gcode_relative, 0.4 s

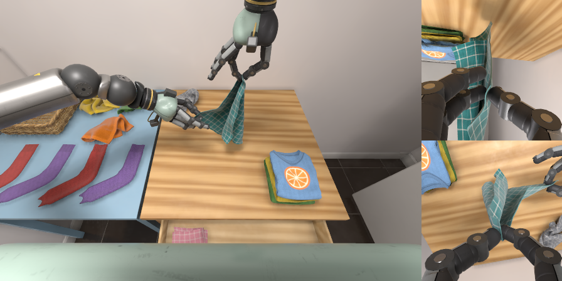R 528 -92 1178, 0 0 -100, 16 99 0, 0, tips 0 1 139, 23 90 139, 0 15 148, -23 89 139. L 530 46 1029, 19 -80 -57, 98 20 5, 0, tips 0 5 142, 23 -15 147, 0 -13 146, -23 -66 147. Base. Head 0 54. Camera 128 1 1446, 58 0 -82, 0 -100 0

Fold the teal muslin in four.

T1 G91 G1 X1.8 Y-1.4 Z-3.5 A-0.1 B-0.2 C13.6 S0.0
T2 G91 G1 X-0.5 Y13.2 Z13.1 A6.3 B0.5 C-1.3 S0.1
